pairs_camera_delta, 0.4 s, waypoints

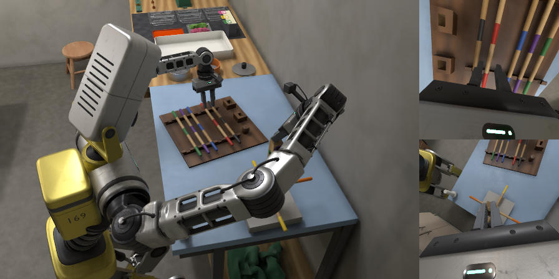R 190 -9 1029, -43 40 81, 59 -55 59, 8. L -3 -148 1540, 9 85 52, -91 28 -31, 26. Base. Camera 1005, 0 -74 -68

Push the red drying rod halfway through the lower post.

R: position x=+1 y=+6 z=+6 rotation rx=-0.7 ry=+0.0 rz=-0.1 grip=-8 | L: position x=+0 y=+4 z=+5 rotation rx=-0.1 ry=-0.2 rz=-0.1
